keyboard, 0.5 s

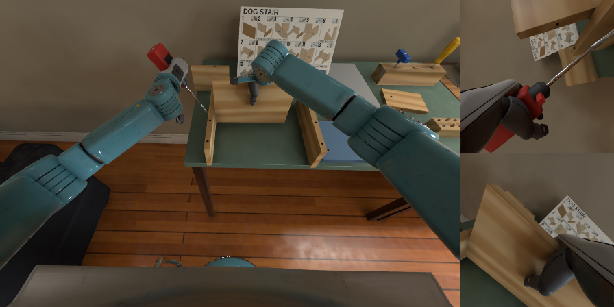R 77 432 526, -1 100 3, 1 -3 100, 11, tips 15 23 124, 21 49 125, 5 49 125. L -203 351 560, -60 38 70, -61 36 -71, 0, tips 10 -24 125, 20 -39 107, 6 -32 88. Base. Camera 1367, 0 83 56, 100 0 0

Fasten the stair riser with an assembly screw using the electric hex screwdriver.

R> x11 L> a23 f28 s6 k5 q7 l10
